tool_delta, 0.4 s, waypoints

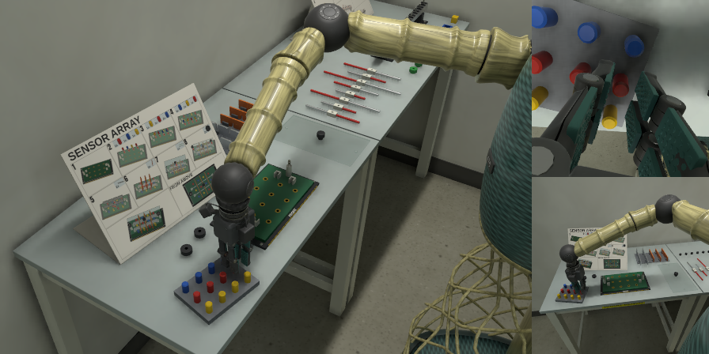R -58 999 903, 0 100 0, 69 0 72, 23. Camera 1058, 1 64 77, 100 -1 0

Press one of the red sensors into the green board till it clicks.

R501500517500500500500
